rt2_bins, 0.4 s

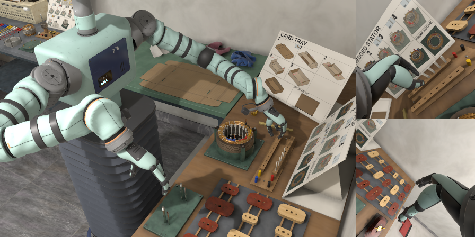R 457 -324 1166, 0 0 -100, 100 0 0, 81, tips 13 -10 103, 18 89 104, 3 90 105. L 599 250 921, 5 0 -100, -100 2 -5, 7, tips 12 -25 105, 13 -53 105, 5 -37 62. Base. Camera 835 -728 1765, -45 65 -61, 85 52 -7

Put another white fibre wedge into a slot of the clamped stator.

0 128 128 128 128 128 128 0 128 128 128 128 128 128 128 128 128 155 131 104 127 127 146 232 128 128 128 128 128 128 128 128 128 128 128 128
